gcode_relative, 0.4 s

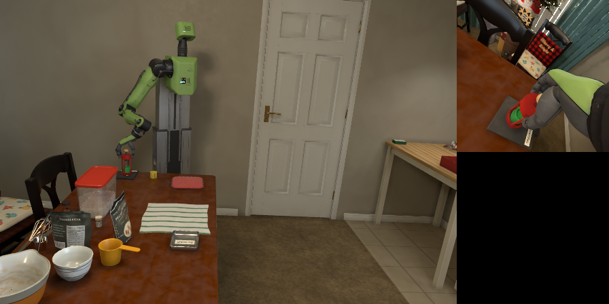R 266 -422 129, 0 -1 -100, -45 -89 1, 56, tips 13 10 124, 21 80 126, 4 82 126, -13 76 122. Base. Camera 2306 -873 773, -84 47 -28, 47 88 6

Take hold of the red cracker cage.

G91 G1 X1.6 Y2.3 Z0.8 A1.8 B-1.0 C41.3 S67.4
M100 (thumb) 2.6 -4.6 0.1
M100 (index) 0.1 5.9 0.0
M100 (middle) 0.0 3.4 0.0
M100 (ring) 0.0 10.0 0.0
